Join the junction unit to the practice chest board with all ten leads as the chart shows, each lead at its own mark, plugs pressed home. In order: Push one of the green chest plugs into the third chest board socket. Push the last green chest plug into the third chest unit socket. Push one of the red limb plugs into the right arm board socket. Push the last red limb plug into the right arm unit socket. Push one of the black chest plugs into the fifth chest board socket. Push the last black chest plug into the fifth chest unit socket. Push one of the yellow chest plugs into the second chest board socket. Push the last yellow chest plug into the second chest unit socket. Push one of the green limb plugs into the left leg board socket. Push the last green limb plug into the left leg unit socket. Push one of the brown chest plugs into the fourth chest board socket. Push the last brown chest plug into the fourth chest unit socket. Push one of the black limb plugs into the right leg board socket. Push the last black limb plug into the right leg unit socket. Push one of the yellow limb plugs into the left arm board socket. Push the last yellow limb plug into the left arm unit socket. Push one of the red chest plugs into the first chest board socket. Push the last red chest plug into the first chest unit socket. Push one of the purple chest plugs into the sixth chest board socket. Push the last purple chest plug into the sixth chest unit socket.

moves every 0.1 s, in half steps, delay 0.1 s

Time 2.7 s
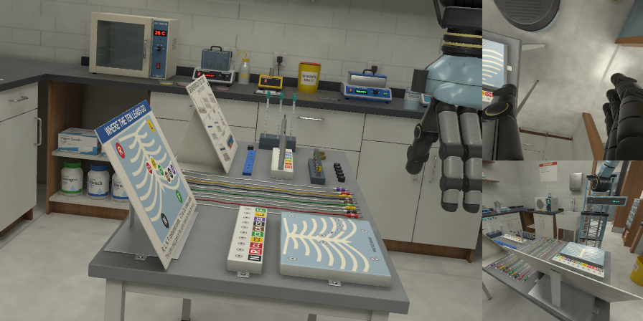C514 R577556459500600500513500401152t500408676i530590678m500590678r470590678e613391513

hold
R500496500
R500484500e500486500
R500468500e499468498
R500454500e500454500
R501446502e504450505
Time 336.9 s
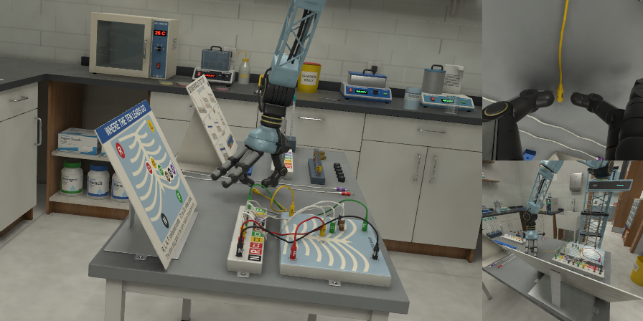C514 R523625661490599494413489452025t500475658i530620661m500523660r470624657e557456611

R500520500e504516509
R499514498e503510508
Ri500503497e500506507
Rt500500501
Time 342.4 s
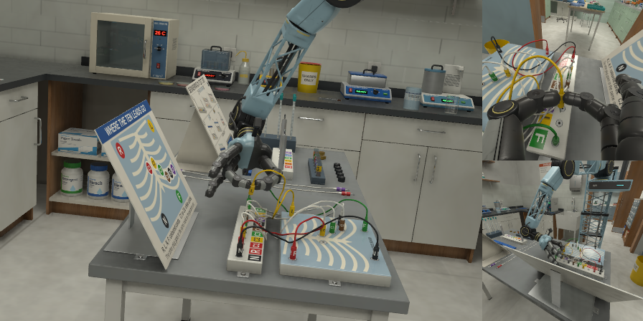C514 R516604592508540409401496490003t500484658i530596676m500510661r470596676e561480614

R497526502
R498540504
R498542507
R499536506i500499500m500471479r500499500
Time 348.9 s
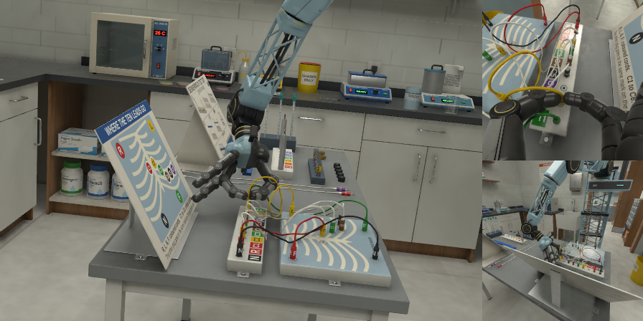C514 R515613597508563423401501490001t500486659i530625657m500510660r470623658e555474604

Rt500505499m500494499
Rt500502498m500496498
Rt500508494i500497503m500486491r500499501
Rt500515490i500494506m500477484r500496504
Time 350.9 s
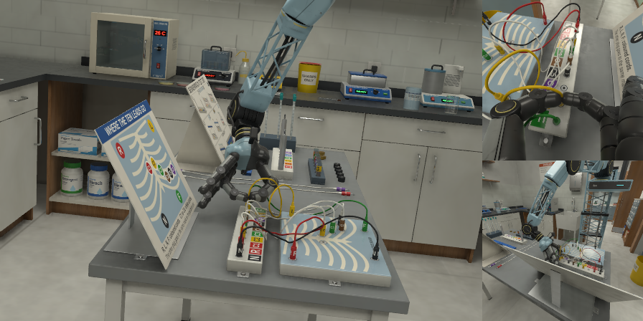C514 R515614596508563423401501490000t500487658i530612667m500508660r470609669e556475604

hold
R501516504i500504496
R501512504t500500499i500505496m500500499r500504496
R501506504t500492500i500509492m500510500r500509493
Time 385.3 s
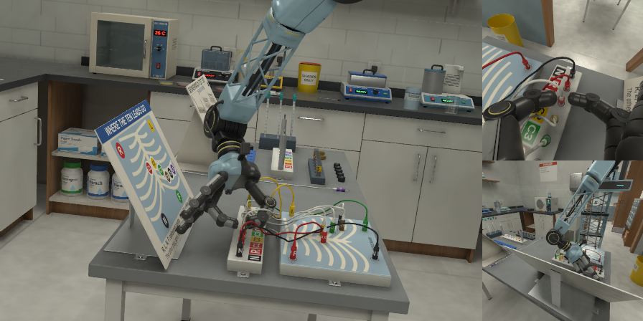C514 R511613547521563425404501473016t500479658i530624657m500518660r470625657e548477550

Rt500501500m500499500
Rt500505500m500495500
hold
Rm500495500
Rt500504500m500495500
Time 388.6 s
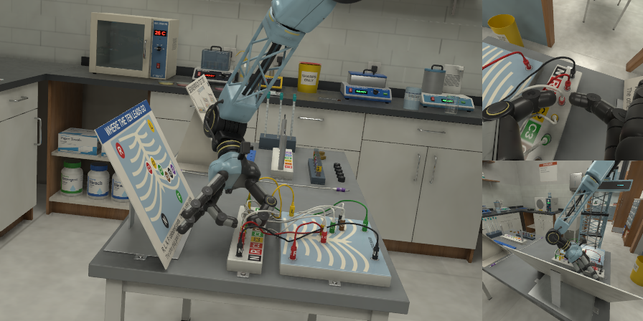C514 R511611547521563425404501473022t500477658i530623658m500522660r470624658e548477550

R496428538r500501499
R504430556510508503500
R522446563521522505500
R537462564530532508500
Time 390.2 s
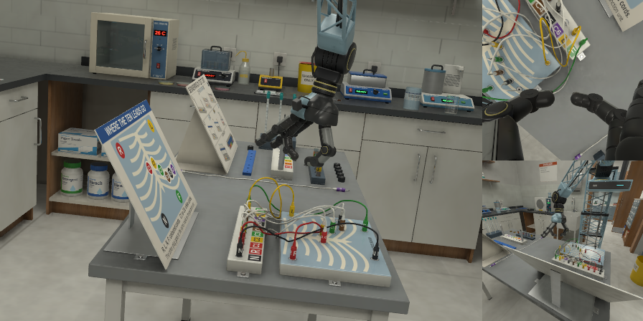C514 R547591618481598496435491575025t500475658i530623658m500523660r470623658e549439542

R568510624513556488500e491520569
R566510625512554489500e492520578
R565510626512552489500e495520585
R566512625509550489500e498524593
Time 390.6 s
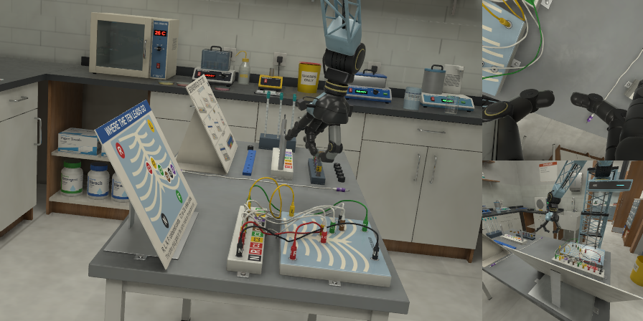C514 R561593643489599509466488593025t500475658i530623658m500523660r470623658e548442556

R566514625507550490500e502528598
R566522625507546492500e505536602
R564532622505542496500e509546605
R557548609504536499500
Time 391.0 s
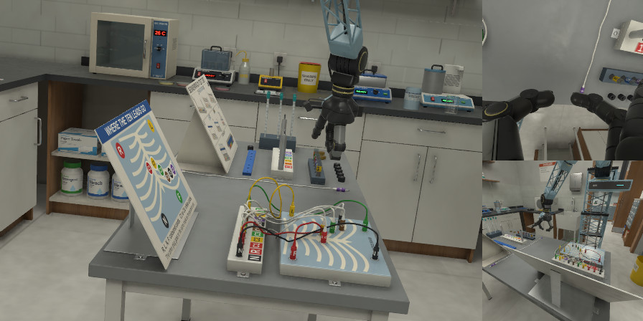C514 R575596668500599515498485599025t500475658i530623658m500523660r470623658e548447576

R547564592504530499500
R537570567504522499500
R528564549503514500500
R518548531503508500500e510546530
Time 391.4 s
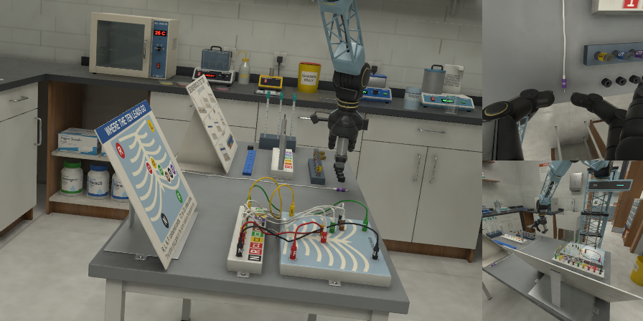C514 R584609685504599516518483597025t500475658i530623658m500523660r470623658e551459595

R510532520503504500500e505532514
R503516508e503518508
R501506502e501506502
Re500502500
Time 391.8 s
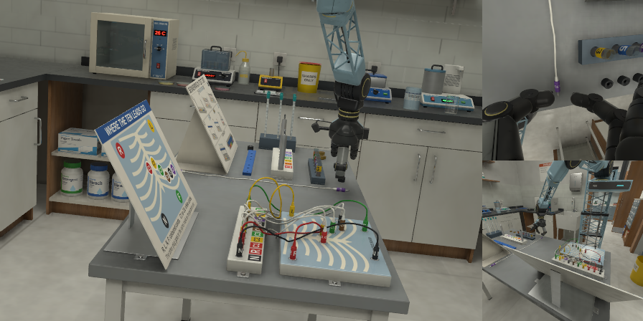C514 R586614689504598517520482596025t500475658i530623658m500523660r470623658e553466600

hold
hold
R497508500
R496520498500498500500
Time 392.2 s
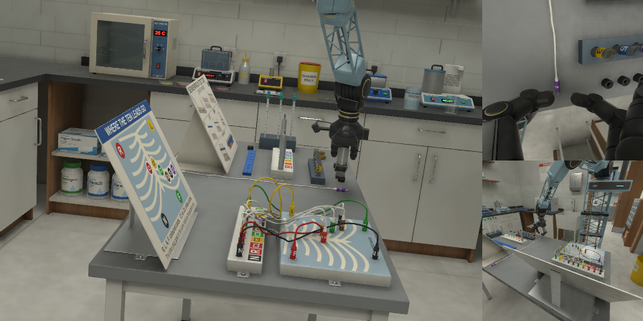C514 R586615689504598518520482596025t500475658i530623658m500523660r470623658e553466600

R495540496
R496550498500496500500e505544504
R499546498e505540504
R499534498e504528502
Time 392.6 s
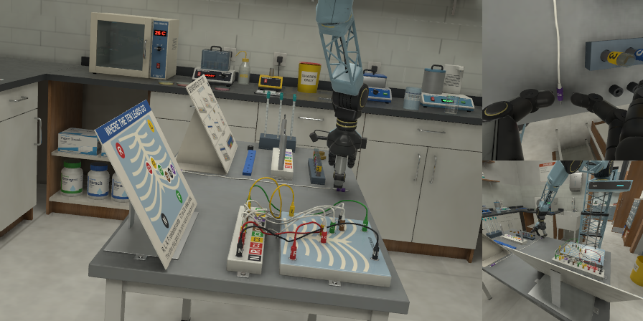C514 R586623689504598517518482597025t500475658i530623658m500523660r470623658e554472601

R499524498e503522500
R500518500
hold
R500504500t500500501
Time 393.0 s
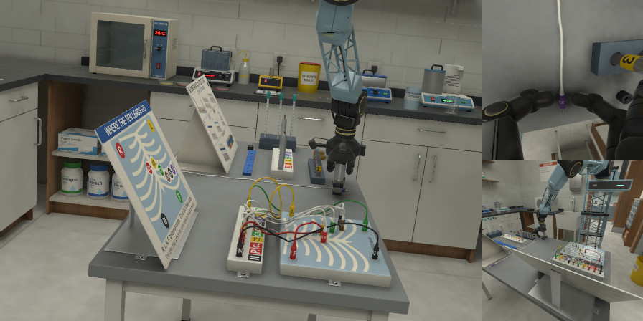C514 R585627688504598517518482597024t500476657i530623658m500523660r470623658e555476601

R500504500
Rt500499502
hold
Rt500502501m500497500
Rt500504501m500495500
hold
Rt500503501m500495500
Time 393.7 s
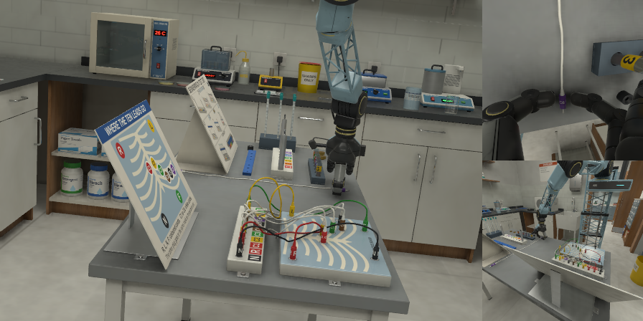C514 R585627688503599517518483597020t500478657i530623658m500521660r470623658e555476601

Rt500503501m500495500
Rm500495500
Rt500503501m500495500
Rt500503501m500495500
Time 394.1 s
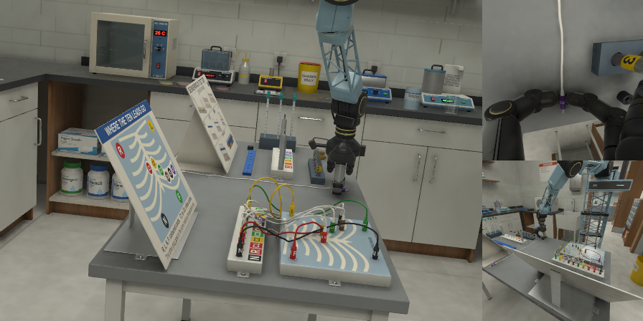C514 R585627688503598517518483597010t500481657i530623658m500515660r470623658e555476601

Rt500503501m500495500
Rt500499501m500499500
Rt500501499i500500499m500495497r500500499
Rt500502499i500499501m500494497r500499501
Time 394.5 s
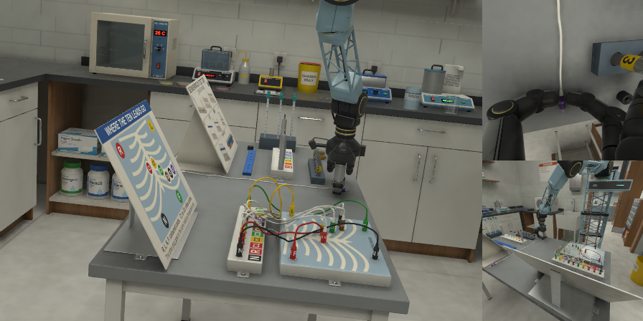C514 R585627688503598517518482597005t500483658i530623658m500512661r470623658e555476601

R500500500i500499501r500499501
R500496500
R500488500i500499500r500499500
R500478500t500503499
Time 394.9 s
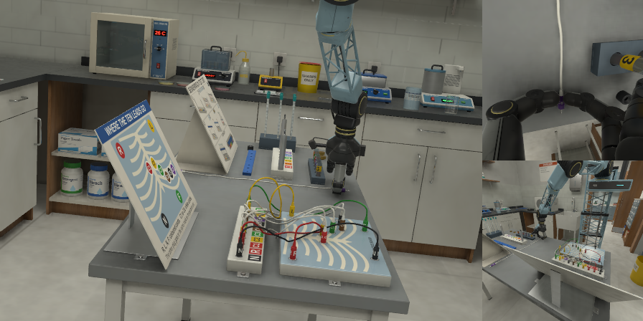C514 R585627688503598517518482597004t500483657i530621660m500510660r470621660e555476601

R500464500t500504498i500499501m500495497r500499501
R502450499t500505498i500496503m500494497r500496503
R502446499
R500452500t500506497i500497503m500492496r500497502e495466494
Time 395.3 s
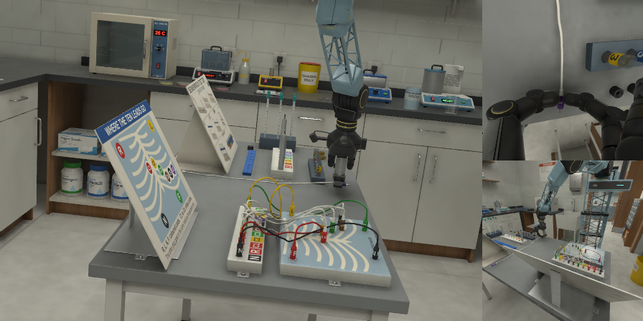C514 R585621688503598518518482597004t500483658i530619662m500510660r470619662e554471600

R501470502t500506497i500497502m500491495r500497502e496478491
Re499492498
R500496500t500507496m500489494r500496503
Rt500508496i500497502m500488494
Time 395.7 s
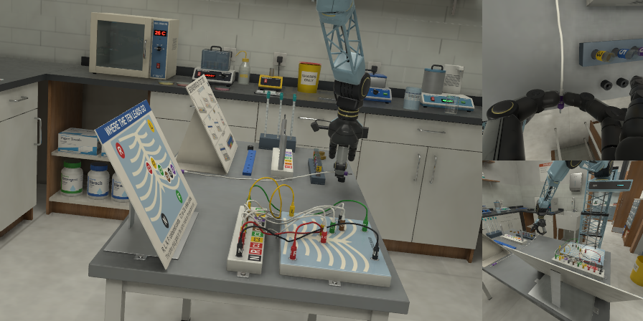C514 R585613689503598518518482597004t500484658i530614666m500511660r470614665e553465599

hold
Rt500509495i500497502m500487492r500497502
hold
R501492494500498503500i500497502m500485491r500497502
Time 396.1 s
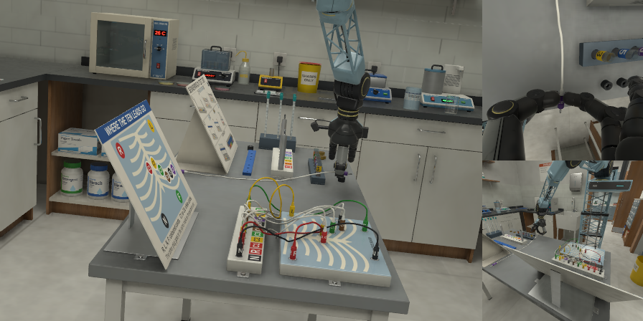C514 R585614688503598518518482597003t500484658i530611667m500511661r470611668e553465599

R499482486500494507500
R497464472499486513500t500510494i500497502m500484490r500497501e493468480
R495448459499480518500e492460476
R494436440497472527500t500511493i500497502m500483489r500498501e492456471
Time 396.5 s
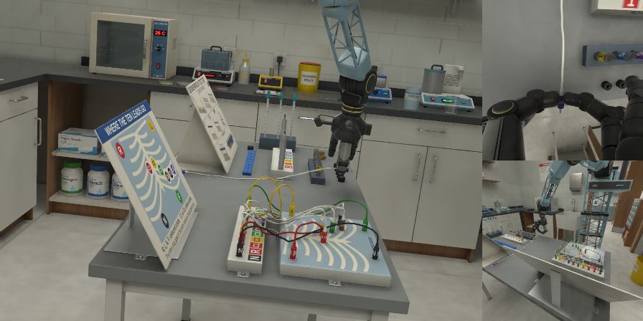C514 R585609685496598517513483598003t500484658i530608669m500510661r470607670e552462598

R492434424496464532500e494460475
R488452402492456540500t500512492i500497501m500481488r500498502e499480491
R483474381488450548500e506504518
R482492370483446552500t500513492i500498501m500480487r500497502e511528539
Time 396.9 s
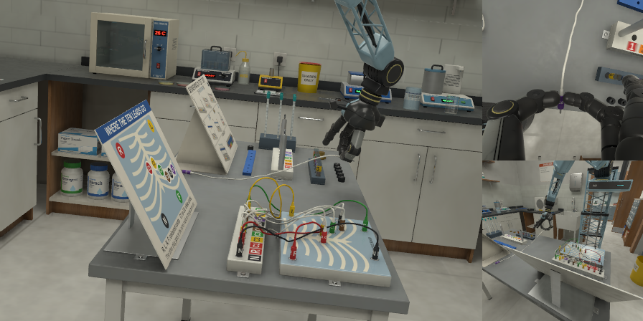C514 R582597668470595510490486599003t500484658i530605671m500510661r470606671e551455592

R479498367479444553500e513542552
R477504363472446550500i500498502m500479486r500497501e516554553
R476504362467448546500t500514491i500497502m500478485r500497501e518556551
R475506360465450543500e516562538
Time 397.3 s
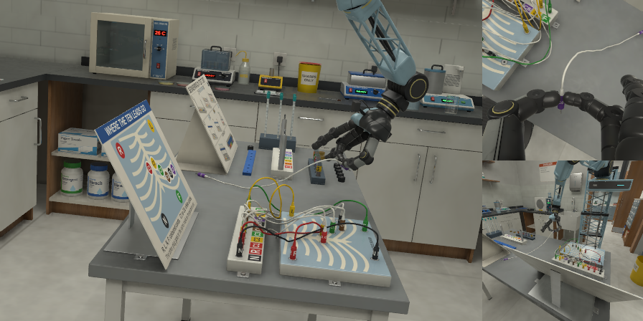C514 R577597640442579481458491590003t500484658i530603672m500510661r470602673e552461598

R476506362464452539500i500497501m500477484r500498501e520544547
R475506367465456533500t500515490i500497501m500476483r500498501e525518561
R475508377467460529500e526510563
R479518397471468521500t500516490i500498501m500475482r500497502
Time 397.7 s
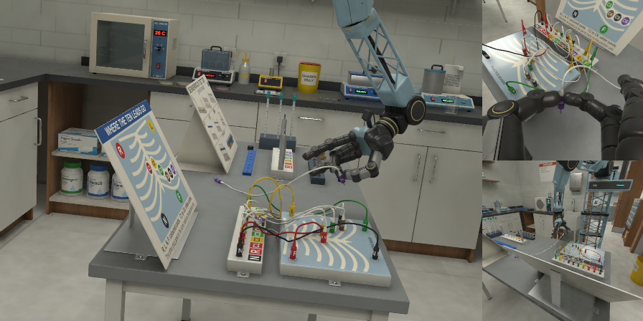C514 R571598612437556447434495575003t500484658i530599674m500511661r470600674e556468606

R483530416478476514500e512544516
R489532441484484509500t500517489i500498501m500473481r500497502e511532519
R494524468491490504500e514518527
R498512487i500497501m500473480r500498501e511504522
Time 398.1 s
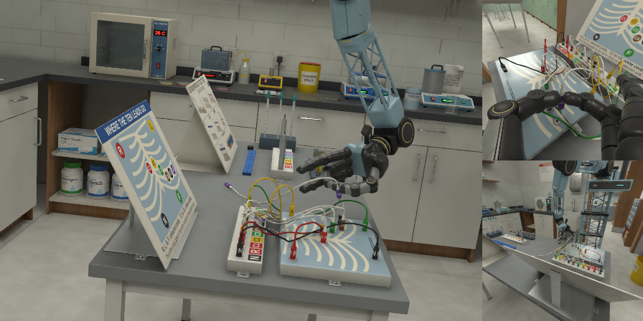C514 R568603597441542431424498564003t500485658i530597675m500511661r470597675e558474611

R500504493498498501500
hold
R500500500
hold
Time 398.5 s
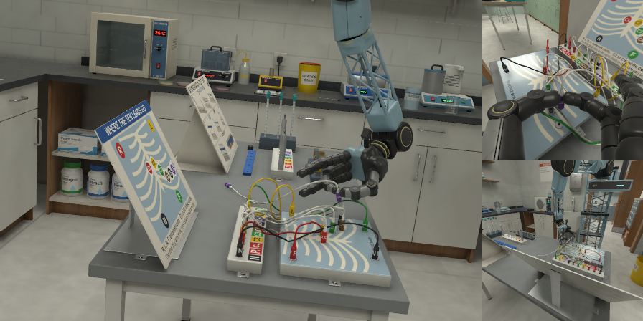C514 R568603595441541430423498563003t500485658i530595676m500511661r470596676e560475614

hold
R508504504
R516508508
R519514509
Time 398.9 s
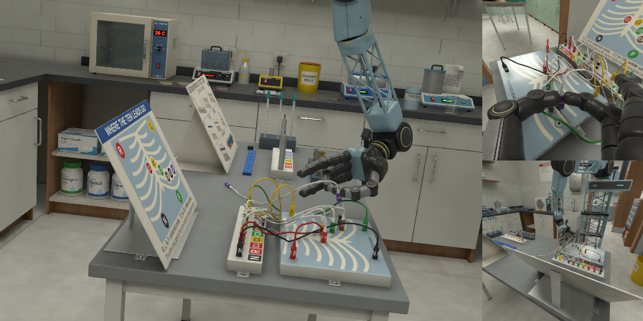C514 R569604596442541430423498563003t500485658i530595676m500511661r470596676e560475614

R515520504
R508528501
R502530499t500518488m500472479r500499500
R496528498
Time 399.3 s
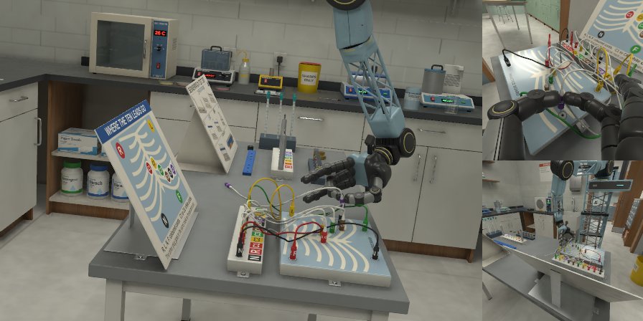C514 R571608597442541430423498563003t500485658i530595676m500511661r470596676e562479616

R490524497
R489518498
R490512497
R494510499
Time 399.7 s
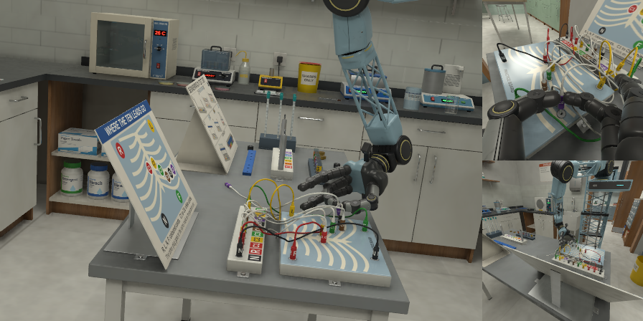C514 R570613596442541430423498563003t500485658i530595676m500511661r470595676e562483616

R499510498
R500510500
R503508500
R505506506
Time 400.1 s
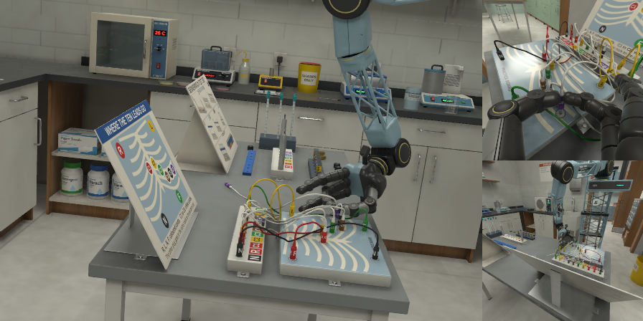C514 R569615596442541430423498563002t500485658i530595676m500510661r470595676e563485616

R507506510
R509506513
R512506513
R513506515
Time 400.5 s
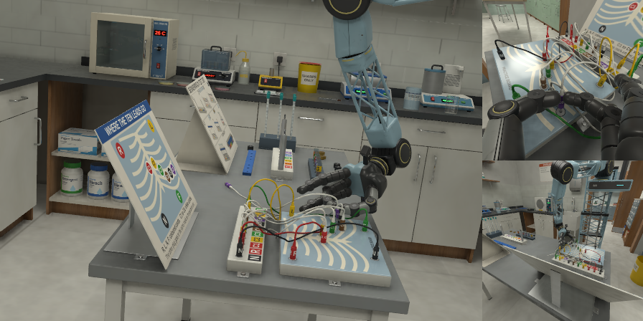C514 R570615597442540430423498563002t500485658i530595676m500510661r470595676e563485617

R512506516
R512506516
R511504515
R508504511
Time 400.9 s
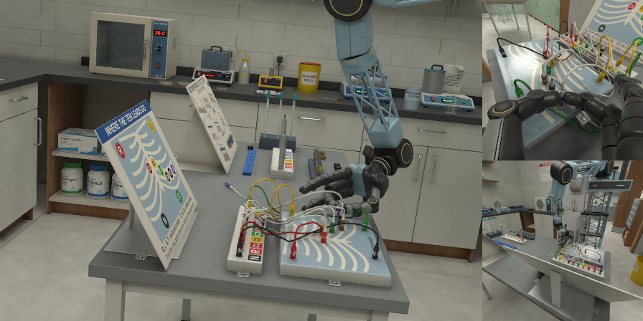C514 R572615599441540430423498563003t500485658i530595676m500511661r470595676e564486618

hold
hold
hold
R501502502
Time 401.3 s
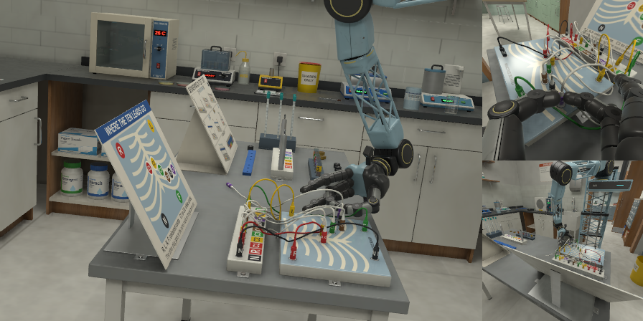C514 R572615599441540430423498563003t500485659i530595676m500511661r470595676e565486619

R499504496
R499506496
R499508498
R501510502
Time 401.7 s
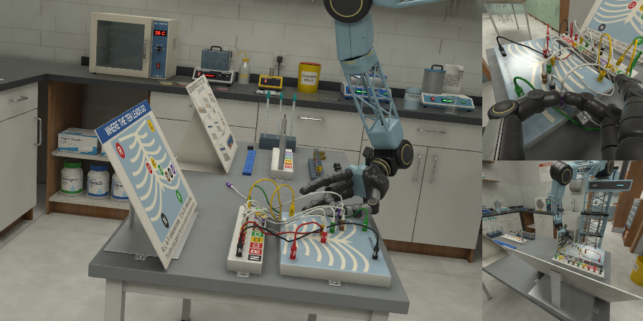C514 R572616599441540430423498563003t500485658i530595676m500511661r470595676e564486619

R502512503
R501512504
R501512504
R502510503
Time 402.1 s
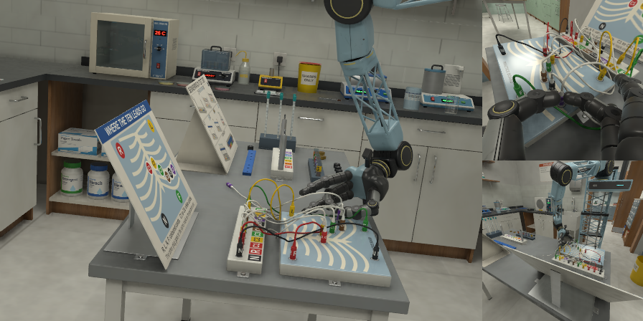C514 R572617599442540430423498563003t500485658i530595676m500511661r470595676e565487619

R502506503e498506494
hold
hold
Rt500518488m500471479
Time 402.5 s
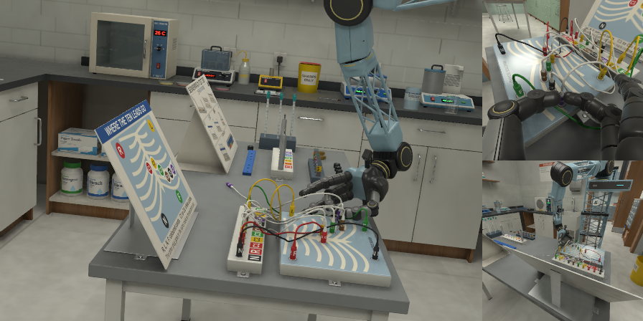C514 R572617599442540430423498563003t500485658i530595676m500511661r470595676e564488618

Rt500513491i500508497m500479485r500508496
Rt500503497i500516491m500494494r500520489
Rt500496499i500522487m500506498r500522487
Rt500494500i500519487m500508499r500519487
R501502502t500494500i500513490m500509500r500513490
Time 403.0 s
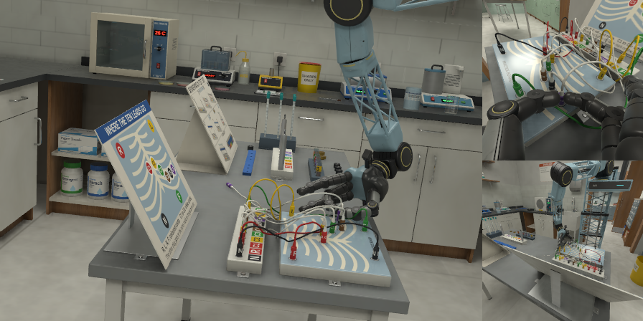C514 R572618599442541430423498563005t500484658i530609668m500512660r470612667e565488618

Rt500496500i500509493m500505500
Rt500499500m500501500
Rr500501499
hold
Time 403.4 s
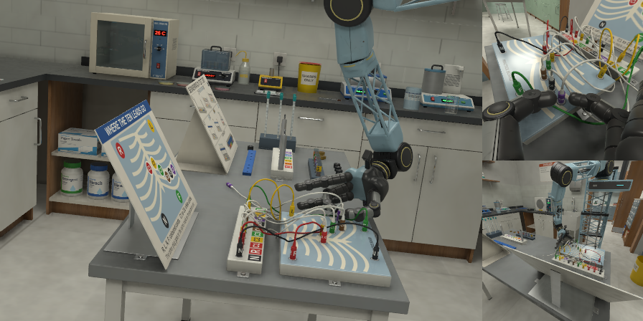C514 R572618600442541430423498563017t500479658i530625657m500519660r470625657e565489618

hold
hold
R500498500500500497500r500502498
R499488498510500490500
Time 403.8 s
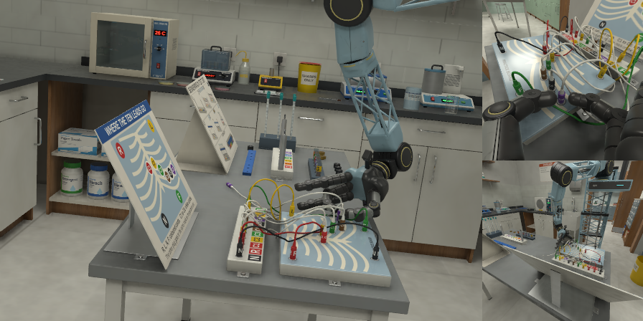C514 R572618600442541430423498563016t500479658i530625657m500519660r470623659e565489618

R496478495520500480500
R495472494527500476500
R495474494527500476500
R498482497518500484500
